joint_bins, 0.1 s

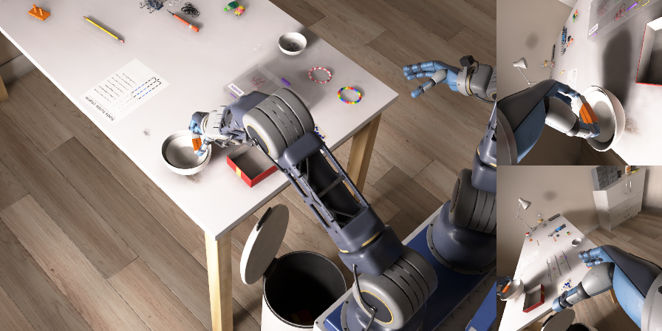R joints 59 18 -3 142 95 59 -70, 527 -319 1020, 54 74 -40, 72 -66 -24, 81, tips 13 -10 103, 18 89 104, 3 90 105, -11 90 102. L joints 4 51 14 95 39 -13 -77, 837 77 847, 21 31 -93, -87 49 -3, 39, tips 11 -4 105, 13 -73 106, 6 -38 53, -9 -36 47. Torso joints 526. Camera -40 730 2226, 43 -40 -81, -68 -74 1

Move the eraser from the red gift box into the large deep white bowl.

128 128 128 128 128 128 128 255 128 128 128 128 128 128 128 128 128 128 128 128 140 136 138 119 114 136 123 76 128 128 128 128 128 128 128 128 128 128 128 128 128
